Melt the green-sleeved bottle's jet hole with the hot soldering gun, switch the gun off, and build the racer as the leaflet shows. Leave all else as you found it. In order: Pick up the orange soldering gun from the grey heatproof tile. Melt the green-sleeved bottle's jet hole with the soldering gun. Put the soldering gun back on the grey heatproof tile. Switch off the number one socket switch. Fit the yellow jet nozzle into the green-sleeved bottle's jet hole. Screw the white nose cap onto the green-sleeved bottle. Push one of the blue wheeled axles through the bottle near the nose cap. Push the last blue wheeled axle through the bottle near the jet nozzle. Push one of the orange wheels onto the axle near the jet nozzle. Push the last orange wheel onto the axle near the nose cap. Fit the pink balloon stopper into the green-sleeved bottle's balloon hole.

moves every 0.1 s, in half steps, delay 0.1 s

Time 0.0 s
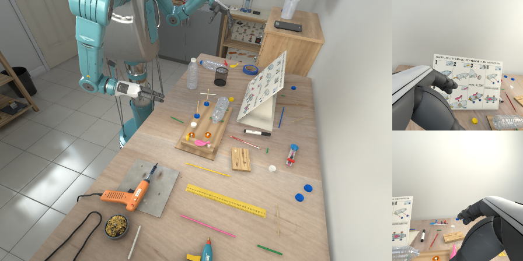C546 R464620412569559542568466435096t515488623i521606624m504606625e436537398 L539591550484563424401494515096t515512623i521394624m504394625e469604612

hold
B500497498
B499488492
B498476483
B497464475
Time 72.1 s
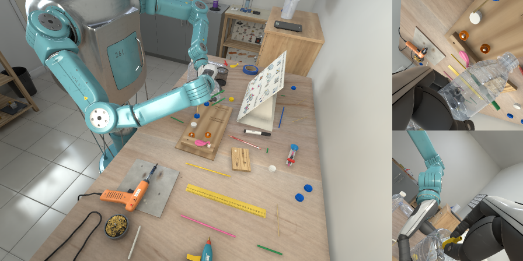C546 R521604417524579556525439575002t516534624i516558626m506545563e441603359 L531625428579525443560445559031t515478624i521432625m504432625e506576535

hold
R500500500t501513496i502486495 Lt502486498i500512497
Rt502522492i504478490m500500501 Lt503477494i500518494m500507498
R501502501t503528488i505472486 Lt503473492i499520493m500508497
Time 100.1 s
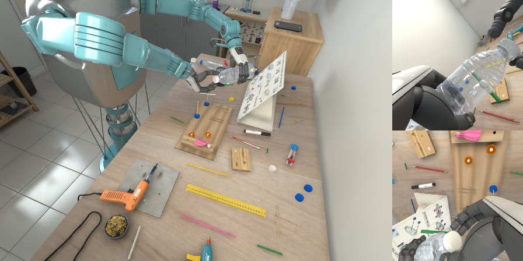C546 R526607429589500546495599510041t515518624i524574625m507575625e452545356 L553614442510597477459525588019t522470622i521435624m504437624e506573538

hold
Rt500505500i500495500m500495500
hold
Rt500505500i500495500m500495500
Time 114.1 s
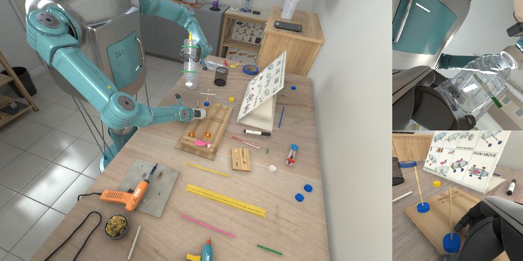C546 R512674447493576564600500510029t515516624i515577625m506543574e447604368 L501597450521472406598508519023t520473624i521434625m504437624e488588562

hold
hold
Rt500503500i499498500
Rt500505500i499496500
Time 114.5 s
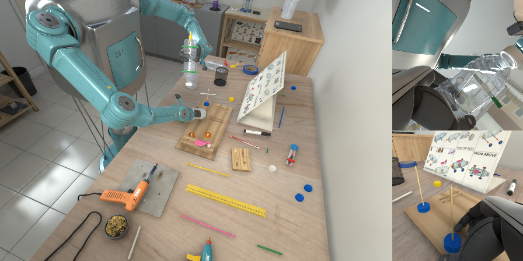C546 R512674448494576564600500510029t515516624i516577625m506543574e447604369 L501597450521472406598508519023t520473624i521434625m504437624e488588562

Rt500505500
Rt500505500i500495500
Rt500504500i500495500
Rt500504500i500495500
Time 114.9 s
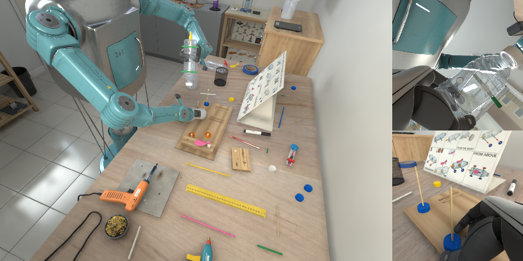C546 R513674448494576564600500510022t515522624i515574625m506543574e447604369 L501597450521472406598508519023t520473624i521434625m504437624e488588562

Rt500504500i500495500
R497502500500500500500t500504500i500494500
Rt500499500i500494500
R500502500i500494500
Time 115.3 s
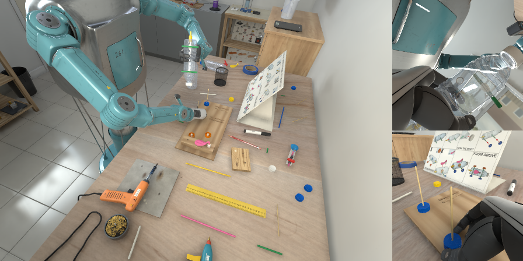C546 R512674448494576564600499510017t515525625i516569626m506543574e447605368 L501597450521472406598508519023t520473624i521434625m504437624e488588562

Ri500493500
Ri500493500
Rt500502500i500496499
Rt500507499i500494498m500500499
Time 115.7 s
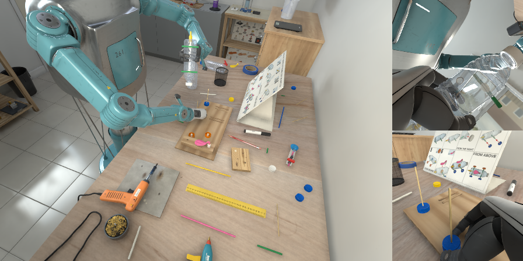C546 R513674448494576564600499510017t515522625i516565627m506543574e447605368 L501597450521472406598508519023t520473624i521434625m504437624e488588562

Rt501512498i501491497m500500497
Rt501513497i501489497
Rm500500497
Rt501512497i501488496m500500497
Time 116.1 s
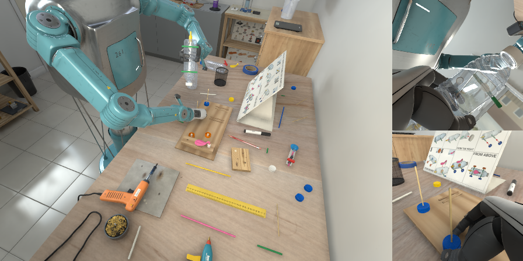C546 R512674448494576564600499510015t515524624i516564626m506544572e447605368 L501597450521472406598508519023t520473624i521434625m504437624e488588562

Rm500500497
Rm500500497
hold
Ri502489497m500500497
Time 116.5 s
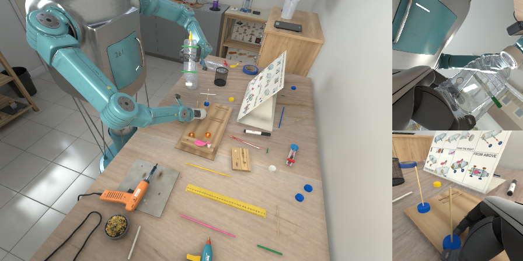C546 R512674448494576564600499510015t515524624i515564625m506544569e447605368 L501597450521472406598508519023t520473624i521434625m504437624e488588562

R500494500
R500482500m500500497 L500500497
R500460500t500510498i501490497m500500497 L498502496
R500444500500500497500t500507499i500493498m500501498 L498502496
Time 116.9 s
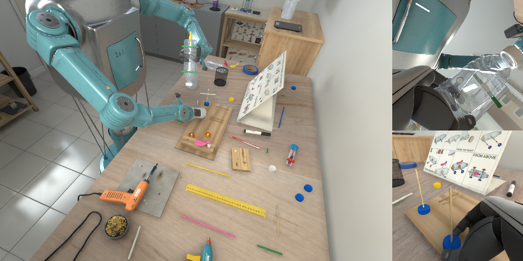C546 R512672448494577564600500510015t515524624i516564625m506544565e446604368 L501597449521472406598508519023t520473624i521434625m504437624e488588562

R504436496498500493500t500506499i500494499m500501500 L498504496
R510436493498498487500m500500502 L500504494
R516444488498496476500 L500504494
R519456485496496469500m500500502 L498502493
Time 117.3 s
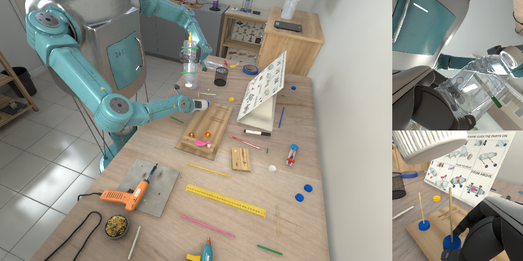C546 R514659446499578563599492510016t515524624i515565626m506544565e445601362 L501598449521472406598508519023t520473624i521434625m504437624e488588561

R521464484496496466500t500507499i501493498 L494502495500500497500
R523466481496496463500t500506499 L496502496
R522466482496496463500 L498504496
R523466481496496463500t500507499 L500504494
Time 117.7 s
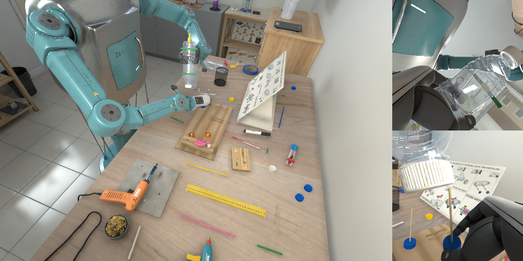C546 R519651443517578561594468514016t515524624i515564626m506544566e440605360 L500598447520472406598507519023t520473624i521434625m504437624e489589560

R523466481496496463500i501494499 L497504494
R523468481496498463500i501493499 L497502494
R522468482496498463500t501508498i501492498 L498502496
R522468482496496463500t501509498i501490497m500500499 L500504494
